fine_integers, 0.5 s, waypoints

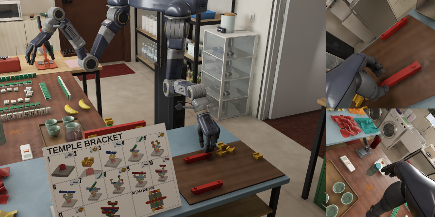R 521 -281 319, 0 0 -100, 100 0 0, 96, tips 15 -12 123, 21 106 124, 4 106 125, -13 107 122, -28 104 102. L 278 552 65, 0 0 -100, -35 -94 0, 27, tips 15 -26 125, 24 -68 126, 6 -68 125, -10 -40 66, -21 -39 59. Base. Camera 1340 1281 837, -67 -61 -42, -68 73 1
52076,-28052,31862,-22202,-22199,16,9600,1495,-1196,12309,2112,10564,12424,394,10618,12530,-1255,10668,12163,-2816,10435,10223,27787,55201,6530,30879,-5536,41,2745,1477,-2562,12468,2382,-6794,12551,631,-6820,12550,-987,-4020,6613,-2142,-3875,5931,0,0,0

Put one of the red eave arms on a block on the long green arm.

52048,-28079,31866,-22200,-22195,21,9600,1493,-1193,12310,2112,10562,12425,393,10616,12531,-1256,10666,12164,-2816,10434,10224,27783,55112,3054,30877,-5590,-29,2773,1494,-2577,12470,2381,-6714,12555,632,-6738,12554,-993,-4018,6566,-2118,-3877,5936,10,2,1
